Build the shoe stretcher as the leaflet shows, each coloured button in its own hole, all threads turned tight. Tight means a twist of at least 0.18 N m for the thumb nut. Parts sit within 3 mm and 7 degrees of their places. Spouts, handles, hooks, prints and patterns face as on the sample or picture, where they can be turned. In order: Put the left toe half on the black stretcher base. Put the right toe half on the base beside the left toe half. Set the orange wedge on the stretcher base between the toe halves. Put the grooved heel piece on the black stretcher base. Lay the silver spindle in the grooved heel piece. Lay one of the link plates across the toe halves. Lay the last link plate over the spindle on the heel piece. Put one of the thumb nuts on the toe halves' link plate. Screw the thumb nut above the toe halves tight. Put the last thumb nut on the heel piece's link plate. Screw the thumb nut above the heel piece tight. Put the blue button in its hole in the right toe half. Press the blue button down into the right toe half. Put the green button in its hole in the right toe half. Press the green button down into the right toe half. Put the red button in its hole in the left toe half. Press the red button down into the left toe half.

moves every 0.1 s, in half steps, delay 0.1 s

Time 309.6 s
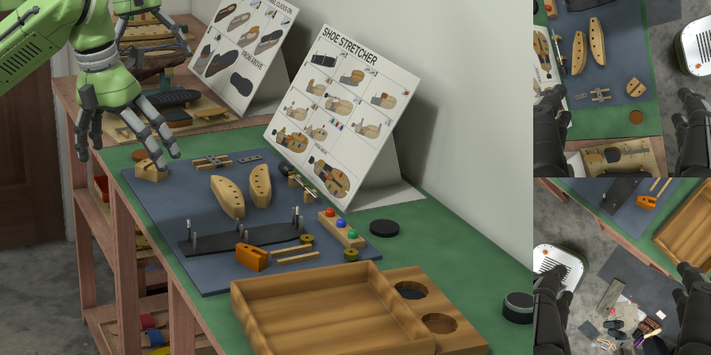C525 R451638558520597510586487450126t518426647i518574647m482574647r482426647e375616550 L449636670521597485403518483126t518574647i518426647m482426647r482574647e371602655

B551456483
B550457484
B548459485
B545462486
B540466487
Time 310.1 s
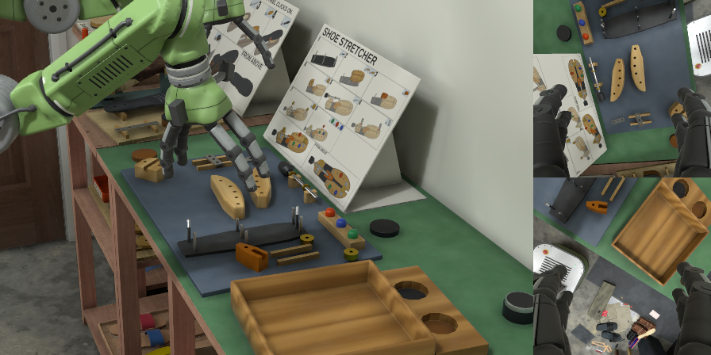C525 R484638543521597509583488445126t518426647i518574647m482574647r482426647e406616540 L488636655520597484402518489126t518574647i518426647m482426647r482574647e409603645

B534472489
B526478491
B517485494
B509492497
hold
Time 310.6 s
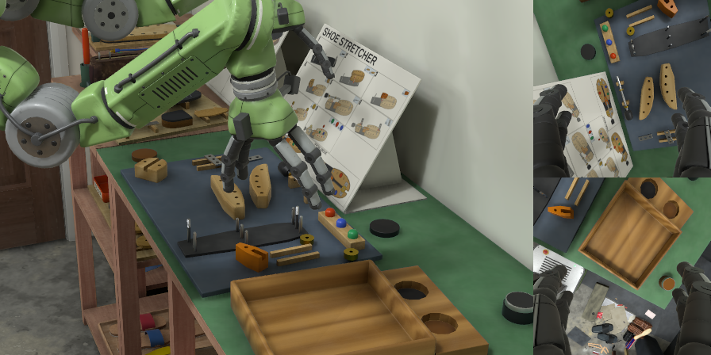C525 R501638534521597509581488443126t518426647i518574647m482574647r482426647e421616534 L510637646519597483402518492126t518574647i518426647m482426647r482574647e426603639

hold
hold
hold
hold
hold
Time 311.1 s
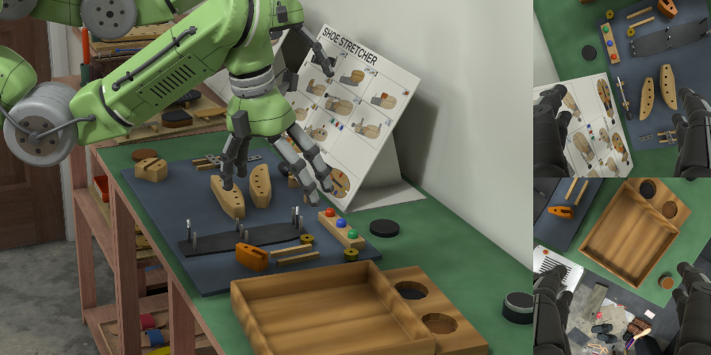C525 R500638534521597508581487443126t518426647i518574647m482574647r482426647e421616534 L508636646519597483402518492126t518574647i518426647m482426647r482574647e427602639

hold
hold
hold
hold
R498502501 L496502501
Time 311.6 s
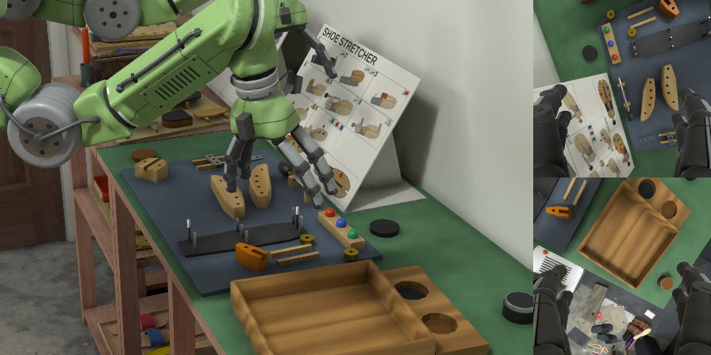C525 R501638534521597508581487443126t518426647i518574647m482574647r482426647e421616534 L509636646519597483402518492126t518574647i518426647m482426647r482574647e427603639

R500514500e503514500 L498514501e503514500
R500528500e503530500 L500530500e503528500
R497542500e500542500 L500542500e501540502
R497550500e500550500 L497548500e500546500
R497548500e500550500 L496548501e500548500
